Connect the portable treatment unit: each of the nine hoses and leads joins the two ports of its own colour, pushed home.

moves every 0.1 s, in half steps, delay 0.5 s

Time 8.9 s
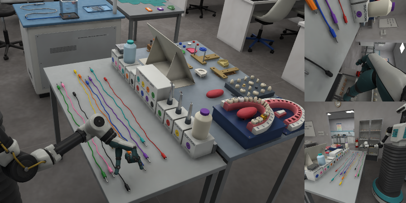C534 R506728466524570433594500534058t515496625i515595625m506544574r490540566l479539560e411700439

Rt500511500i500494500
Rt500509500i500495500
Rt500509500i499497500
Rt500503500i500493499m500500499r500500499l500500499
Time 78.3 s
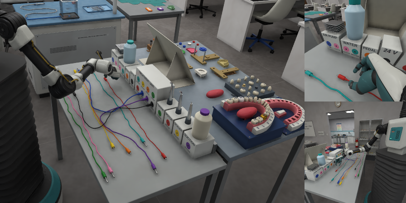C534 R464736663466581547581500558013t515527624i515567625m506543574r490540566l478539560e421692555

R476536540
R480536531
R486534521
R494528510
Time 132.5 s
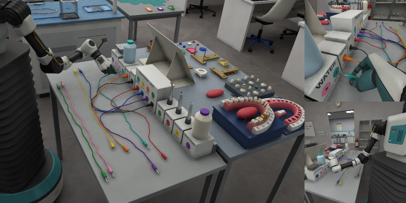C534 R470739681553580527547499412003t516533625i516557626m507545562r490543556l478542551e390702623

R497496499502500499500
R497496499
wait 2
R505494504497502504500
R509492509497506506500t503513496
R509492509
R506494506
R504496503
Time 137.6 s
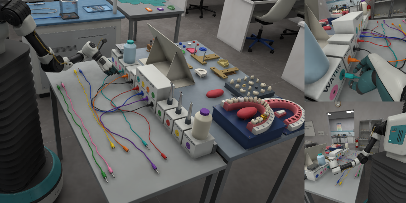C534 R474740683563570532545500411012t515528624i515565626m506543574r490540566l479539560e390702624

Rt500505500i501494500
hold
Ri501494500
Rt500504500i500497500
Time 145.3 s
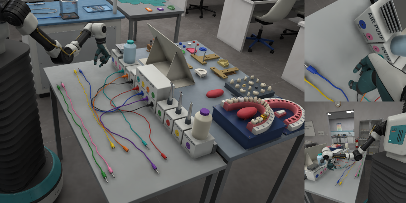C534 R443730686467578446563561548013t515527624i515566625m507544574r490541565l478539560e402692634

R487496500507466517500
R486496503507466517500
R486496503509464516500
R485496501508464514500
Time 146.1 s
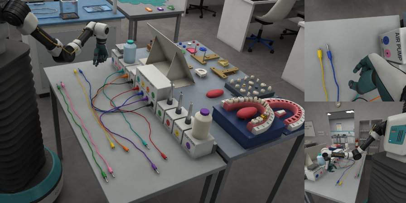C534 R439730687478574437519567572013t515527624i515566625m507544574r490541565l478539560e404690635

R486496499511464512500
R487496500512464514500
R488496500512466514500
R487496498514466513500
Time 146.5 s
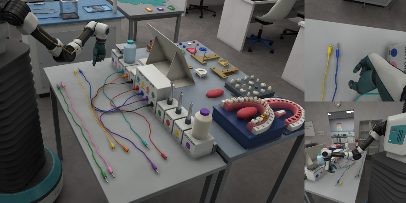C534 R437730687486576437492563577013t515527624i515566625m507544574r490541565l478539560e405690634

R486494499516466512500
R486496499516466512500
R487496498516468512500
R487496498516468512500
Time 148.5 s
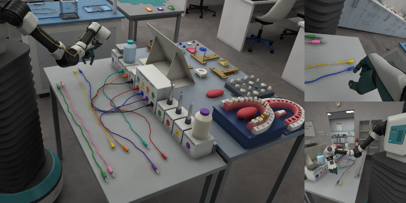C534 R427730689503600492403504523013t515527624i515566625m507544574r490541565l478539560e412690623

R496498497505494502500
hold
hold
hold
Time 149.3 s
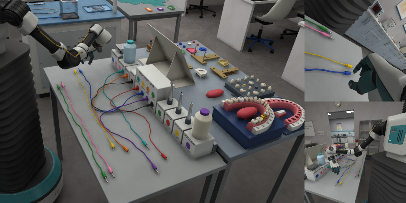C534 R425731690493598516400494494013t515527624i515566625m507544574r490541565l478539560e414689618

R488502500527474508500
R488502500527474508500
R490502499529474507500
R490502499529474507500
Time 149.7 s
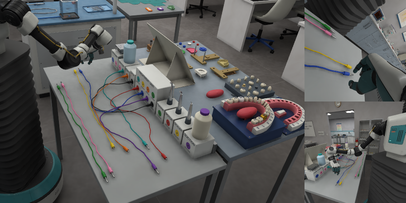C534 R424731690488596524402492484013t515527624i515566625m507544574r490541565l478539560e415689617

R488504500529476507500
R487504500529476507500
R487506500527478508500
R485508501524480507500
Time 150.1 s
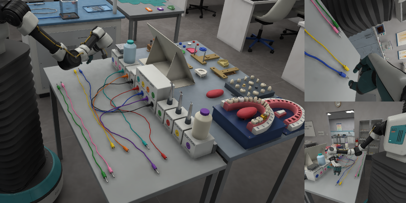C534 R421732691476589539407492463013t515527624i515566625m507544574r490541565l478539560e416688616

R481516503516486505500
R480522504508494502500
R486516503
hold
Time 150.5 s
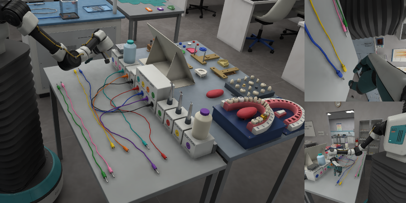C534 R419733691464578552416496446013t515527624i515566625m507544574r490541565l478539560e416688614

R497496499
hold
hold
R497510499501504497500
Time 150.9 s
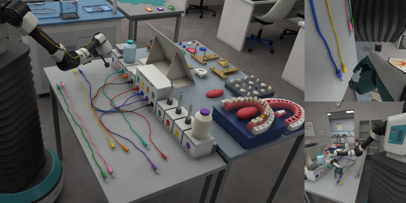C534 R415737692457571556420499439013t515527624i515566625m507544574r490541565l478539560e414690616

R497524499501510497500
R495534498500514500500
R495536498500516500500
R496536500
R497532499
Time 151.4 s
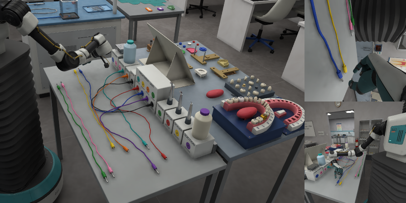C534 R415737692457571556420500440013t515527624i515566625m507544574r490541565l478539560e413690616

R498520501502502499500
R499514498
R497506499
hold
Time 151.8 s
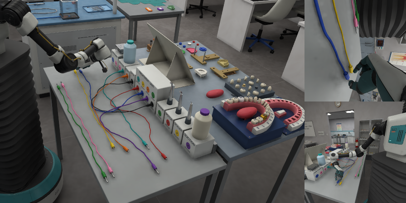C534 R415745692463571560415500448013t515527624i515566625m507544574r490541565l478539560e412692613

hold
Rt501505500i501495500
hold
Rt501505500
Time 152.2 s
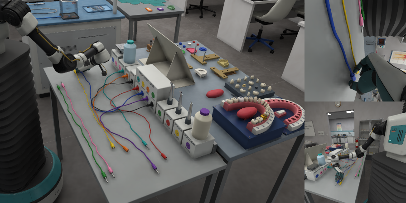C534 R415749692464570561414501449013t514527624i515566625m507544574r490541565l478539560e410693614

Rt500505500i501493500
Rt500505500
Rt500505500i501492500
Rt500505500i501490499
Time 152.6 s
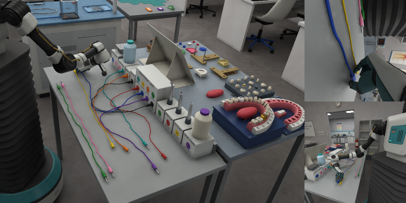C534 R415749692464570561414501449011t515529624i515565626m507544574r490541565l478539560e410693614

Rt500500499
Rt501509497i502486495m500500499l501500499
Rt502518493i504477491m500500497r500500497l501500497
Rt503525490i505472487
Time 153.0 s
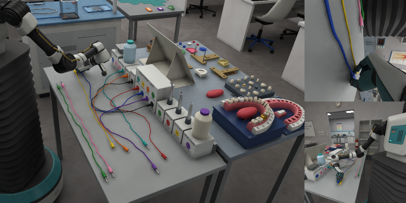C534 R415749692464570561414500448004t515535625i515563627m507544574r490541565l478539560e410693614

Rm500500497r500500497
Rm500500497r500500497l501500498
Rm500500497l501500498
Rm500500497r500500497l500500498
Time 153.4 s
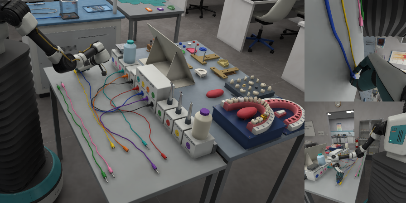C534 R415749692463570561414500448001t515536624i515560627m507544573r490541565l479539559e410693614

Rm500500497r500501497l500500498
R503492501
R506470503m500500497r500501497l500501498
R512452509499508498500t503520492i503476490m500500497l500501498
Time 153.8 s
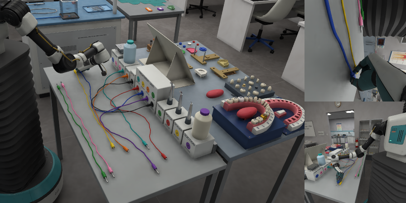C534 R414748692463570561414500448000t515537624i516560627m507544568r490540561l479539555e410693614

R518446516499522498500t503513496i501483494r500501498l500501498
R518454516500532500500t503512496i502485495m500501498
R517466514501538502500t502512496i502486495r500501499l500501499
R514476513501538502500t501514496i502485495r500501499
R515480515502538499500
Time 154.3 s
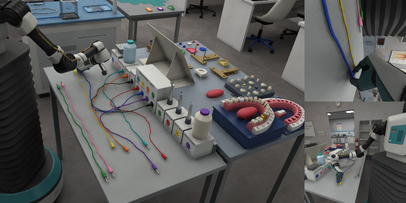C534 R415747692464571561414500449000t515537624i517559627m507544566r490541558l479540553e411693614

R515484515502538499500t501513496i502487496
R512486514502538499500
R512488514500540500500
R513490516500538500500
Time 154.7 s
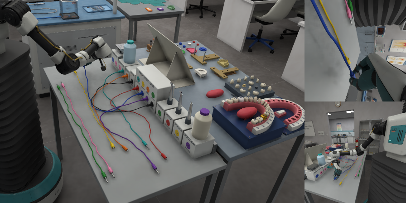C534 R420738696477571566406500467001t516536624i516559626m507545563r490542556l478541551e416690606

R515492515502538499500
R515492515502538499500
R515492515500538500500
R514492517500538500500
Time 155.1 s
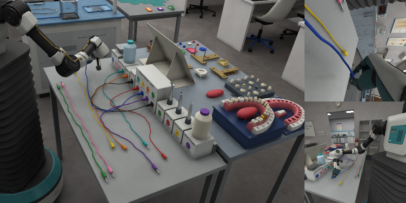C534 R424735699496571571400501494002t516536625i515560627m507545562r490543555l478542551e418688598

R515494519502540499500
R515496519502538499500t501515495i503483494
R517498518502540499500t501513496i503485495
R518498520500540500500t501516494i503482493
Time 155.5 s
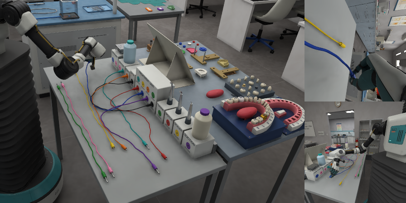C534 R428734702516571569402501522001t516536625i515560627m507545562r490543555l478542551e417688592

R519498522500538500500t502518493i503480492
R521500523499538498500t502521492i503478491
R527502524501540497500t503524490i504477490
R529506525501540497500t504526489i505475489
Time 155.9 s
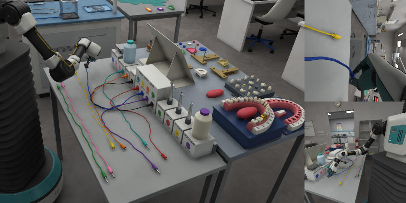C534 R433733705534571562412500548001t515536625i515559627m507545562r490543555l478542551e411692592

R534510529500534500500
R541518533500526500500t504525490
R540520528499516498500
R532520521
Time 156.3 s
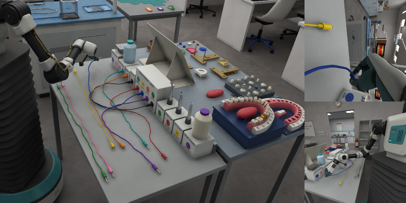C534 R438733709549571551429500570001t515535625i516558626m507545562r490543555l478542551e402699597

R519514510
R506504503t503518493i503482493
R500498500t503512496i502488496
Rt503513496
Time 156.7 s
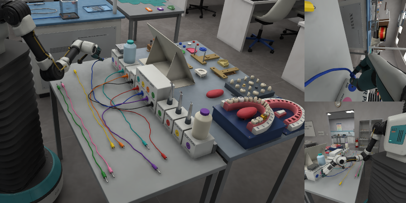C534 R446736715560571538447500585001t515536624i516558626m507545562r490543555l478542551e395702607

hold
R498496501500502500500
R503496505500508504500
R506494511498514508500
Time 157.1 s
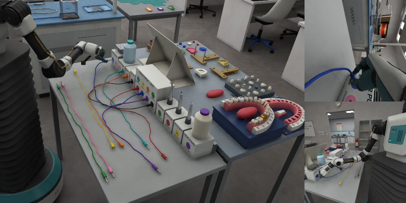C534 R451739718562570535450500586001t515536624i516559626m507545562r490543555l478542551e396702612

R507494510497512506500
R503496505
R504498503
R503498501
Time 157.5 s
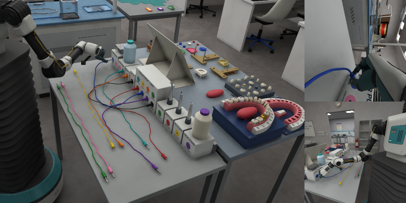C534 R451739718562570535450500587002t515535625i516559626m507545562r490543555l478542551e395702612

R504496503
R504496503
R504496503
R504496503
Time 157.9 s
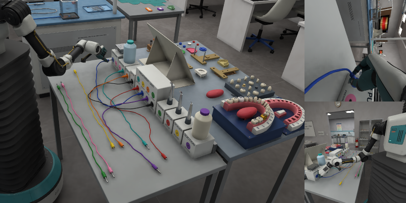C534 R452739719561573530456500590002t515535625i516559626m507545562r490543555l478542551e395701616

hold
hold
hold
R504494503500498500500t502516494i502486495
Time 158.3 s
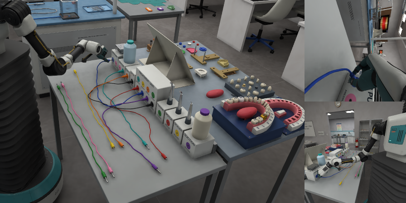C534 R454739720561573530456500590002t515535625i516559626m507545562r490543555l478542551e396701617

R509494504500496500500t503520492i503482493
R512494505500494500500t503521492i503481493
R515494506500492500500t503522492i504479492
R517494507502490499500t503526489i505475489
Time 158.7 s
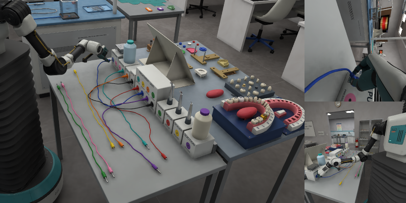C534 R454739720561573530456500590002t515535625i516559626m507545562r490543555l478542551e396701617

R520496507501492497500t502529487i505472487
R513498507499498498500t501532485i505468484
R502496504500506500500t502535482i507465482
R498496501502510499500t503538479i508462478
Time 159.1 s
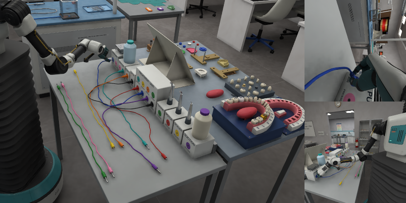C534 R455739721560574532453500588001t517536624i516559626m507545562r490543555l478542551e398700618

R496498500501508497500t502530486i506470486
R496498500499506498500t501510497i502489497
R497496499t501499500i500501500
Rt501497500i499503500
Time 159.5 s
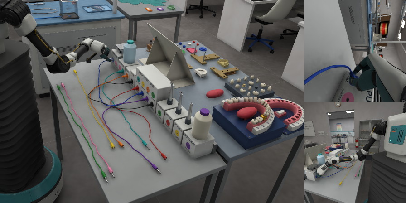C534 R457739722558574534450500587000t518536624i516559626m507545562r490543555l478542551e401698619

Rt501495500i499504500
Rt499492500i499507499m500499505r500499504l501499504
Ri499505499m500499504l500499503
Rt498497500i500502499m500499508r500498507l501498506
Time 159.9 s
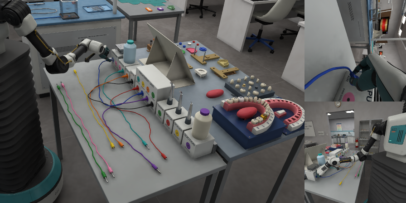C534 R457739722560573531455500589001t517536624i516560627m507545562r490543555l478542551e398699619

Rm499500505r500499503l500500503
Rt499501500r500500502l500500503
Rm500500502r500500502l500500502
Rm500500502
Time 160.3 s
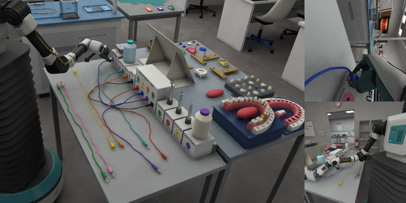C534 R457739722561573531455500589012t517528625i515566626m507544566r490542559l478541554e398699619

Rm500500502r500500502
Rm500500502r500500502l501500501
R491498496502498495500m500500502
R482500492507498487500l500499501
R474504487510498481500
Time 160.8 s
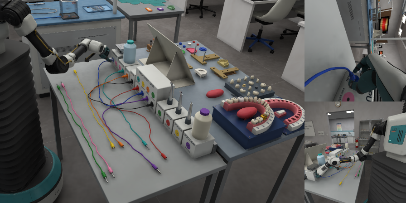C534 R457739722561573531455500589012t515528625i515566625m506543572r490541564l478540558e398699619

R475504484510498481500
R481502490508498485500r500500501
hold
hold
hold
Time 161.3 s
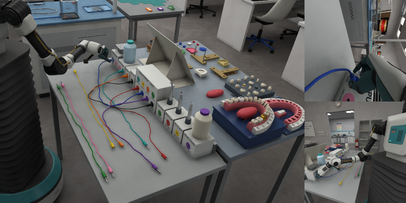C534 R455739721564569533454500589012t515528625i515566625m506543574r490541565l479539560e397700617

R497496499t499505500i500495500
hold
Rt500505500i500495500
Rt500501500i500499500
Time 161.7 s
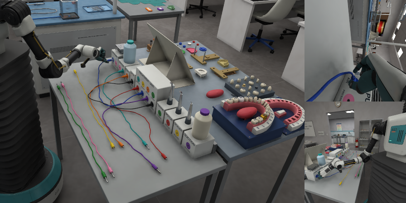C534 R452740719570562537453500588012t515528625i515566625m506543574r490541566l478539560e392703613

Rt501508498i501492498m500500499r500500499l501500499
Rt500502500i500497500m500500501r499500500l501500500
Rt501509497i501491497m500500499r500500499l500501499
Rt502516494i503485494m500500497r500500497l500500498
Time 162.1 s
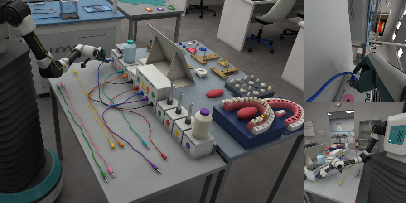C534 R452740719570562537453500588005t515532625i515562625m506543574r490541566l478539560e392703613

R500498500t503524489i505477489l501500497
R504496503t503524489m500500497r500500497l501501497
R507496505i504478489m500500497r500500497l501501497
R510494506m500500497r500500497
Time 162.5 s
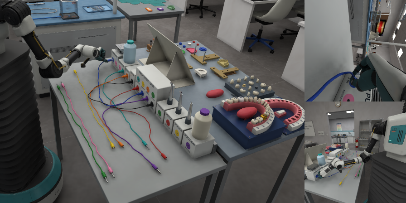C534 R452740719570562537453500588000t515537624i516557625m506543574r490541566l479539559e392703612

R513492507t502524489i504477489m500500497r500500497l500500498
R515492508m500500497r500500497l500500498
R519492510
R523490513m500500497r500501498l500501498
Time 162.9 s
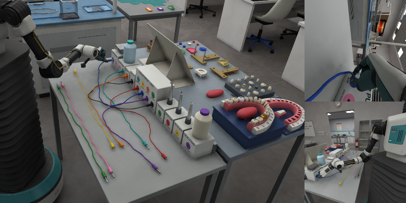C534 R453740719569562537453500588000t516539623i516555624m506544570r490541562l479540556e392703613

R524490514
R526492515
R530494518m500501498r499501499l500501499
R532494517
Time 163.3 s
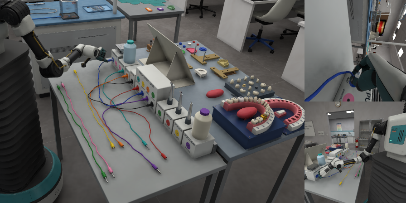C534 R453740719569563537453500588000t517539623i518555624m507544566r490540558l479540553e393703614

R526494513
R521492509r500501499
hold
hold
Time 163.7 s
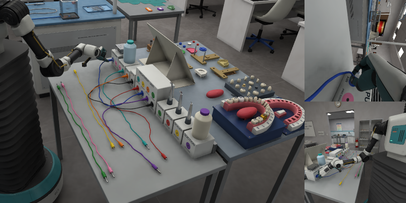C534 R455739721569563537453500588000t517539623i518555624m507544564r490542557l479541552e394702615

R513494507
R506494503t501522490i502478489
R500496500
R495496498t501521491i502479490
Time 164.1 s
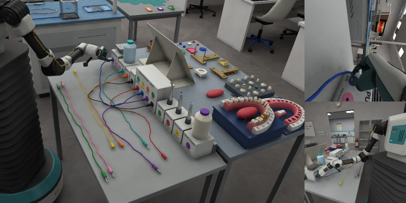C534 R456739721568563537453500588000t517539623i518555624m507545563r490542556l478542551e395701616

R495496498t500514495i501485494m500500502r500499502l500499501
R496496497t499501499i499498499m500499507r500499504l500499503
Rt499492501i498507501r500499506l501497506
Rt500491501i499508501m500499509r500499505l501498507
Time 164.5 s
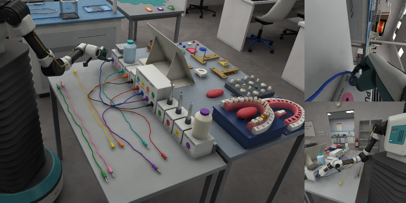C534 R455739721569562537453500588000t517539623i518555624m507545563r490543556l478542551e394702615

Rt500491502i499508501r500500502
Rt500496501i500503501r500500502
Rt500499500r500500502l500500501
R497494499t500498500i500502500
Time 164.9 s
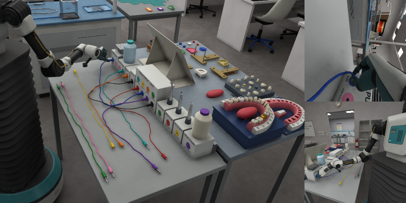C534 R455740721569562537453500588000t515537623i516558625m507544568r490541560l478540554e394702614

R492476498499494498500r500500502
R484458495498488496500
R475448491496478497500r500499501
R467450490494472497500
R461464487492466498500
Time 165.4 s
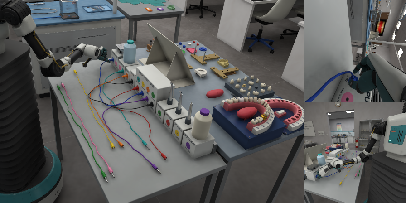C534 R455739720570562537453500588010t515529625i515564626m507543574r490541564l479539559e393702614

R453480485490464499500
R448494480490464499500
R444504476488464500500
R444512472489464501500
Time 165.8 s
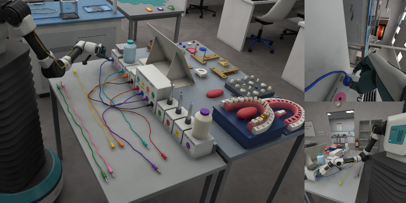C534 R451731720566561543444503583013t515527625i515566626m507543574r490540566l479539559e397701609

R446516468492464502500
R451516465492464502500
R453514464493464504500
R459510467496464505500
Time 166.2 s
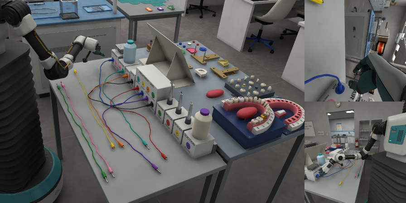C534 R443728717557563553427508568013t515527625i515566626m507543574r490540566l479539559e401700605

R464506467497462506500
R467500468498462505500
R469496469498464505500
R468496470498464505500
